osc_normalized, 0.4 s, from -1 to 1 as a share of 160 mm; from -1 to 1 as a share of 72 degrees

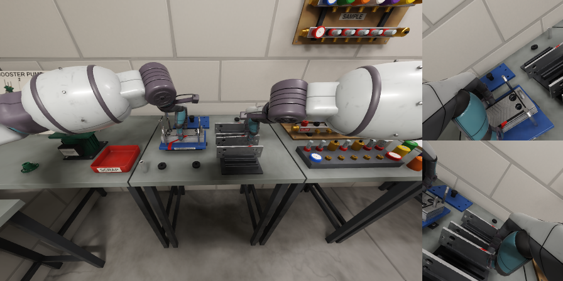R 733 -170 897, 16 0 -99, 99 -1 16, 0, tips 21 47 152, 29 67 154, 5 67 154. L 775 110 896, 0 1 -100, -100 1 0, 53, tips 21 -20 153, 30 -93 155, 6 -94 155. Base. Head -1 37. Camera 269 -2 1228, 79 -2 -61, -2 -100 0

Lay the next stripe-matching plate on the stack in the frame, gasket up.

[0.000, 0.001, 0.092, 0.000, 0.000, 0.000, 1.00, 0.000, 0.000, 0.000, 0.000, 0.000, 0.000, 0.000, 0.000, 0.000, 0.000, 0.000, 0.003, 0.000, 0.000, 0.000, 0.35, -0.006, 0.065, 0.009, 0.004, -0.035, 0.005, -0.001, -0.019, 0.004, 0.000, 0.000, 0.000, 0.000, 0.000]
